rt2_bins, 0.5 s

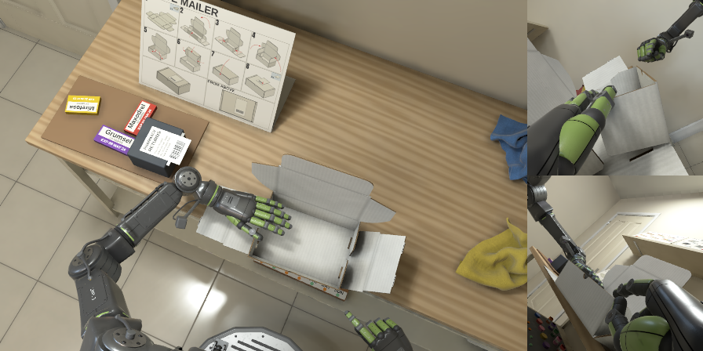R 304 -187 831, 47 64 -61, 21 59 78, 0, tips 33 78 95, 29 110 121, 5 40 64, -10 38 58, -22 38 54. L 427 138 813, -10 -53 -84, -9 84 -53, 29, tips 56 -104 74, 26 -143 97, 4 -153 102, -18 -145 98, -40 -124 84. Base. Camera 117 -9 2058, 34 14 -93, 37 -93 0

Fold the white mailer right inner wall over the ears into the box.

0 166 70 137 91 173 146 255 128 128 128 128 128 128 128 128 128 128 128 128 128 128 128 128 127 128 128 128 128 164 128 128 128 128 128 128 128 128 128 128 128 128 128 130 130 128 128 128
